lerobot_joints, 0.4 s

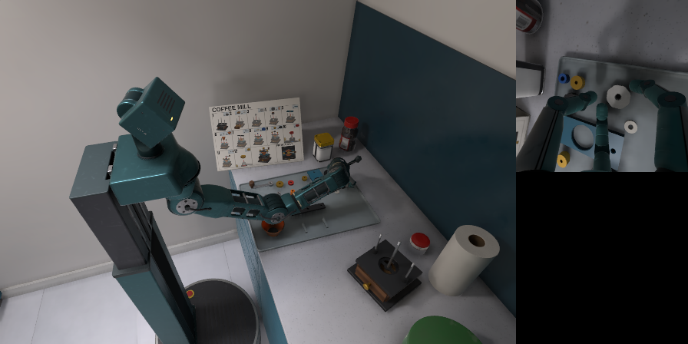R joints -7 50 62 55 -71 115, 706 212 29, 31 37 -88, -27 -85 -46, 39, tips 0 -18 153, 48 28 153, -9 5 152. Torso joints 592. Base. Camera 191 -666 991, 13 72 -68, 98 -21 -4
{"j1.pos": -7.0, "j2.pos": 50.0, "j3.pos": 62.1, "j4.pos": 55.1, "j5.pos": -70.9, "j6.pos": 115.0, "grip.pos": 27, "thumb_x.pos": 0.0, "thumb_y.pos": -17.8, "thumb_z.pos": 152.6, "index_x.pos": 48.0, "index_y.pos": 27.7, "index_z.pos": 153.0, "middle_x.pos": -9.2, "middle_y.pos": 5.3, "middle_z.pos": 152.2, "t1.pos": 591.6, "forward.pos": 0.0, "left.pos": 0.0, "turn_left.pos": 0.0}

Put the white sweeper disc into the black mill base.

{"j1.pos": -6.8, "j2.pos": 50.2, "j3.pos": 60.5, "j4.pos": 55.6, "j5.pos": -70.3, "j6.pos": 113.7, "grip.pos": 27, "thumb_x.pos": 0.0, "thumb_y.pos": -17.9, "thumb_z.pos": 152.6, "index_x.pos": 49.8, "index_y.pos": 29.0, "index_z.pos": 151.6, "middle_x.pos": -9.6, "middle_y.pos": 5.9, "middle_z.pos": 152.4, "t1.pos": 591.6, "forward.pos": 0.0, "left.pos": 0.0, "turn_left.pos": 0.0}
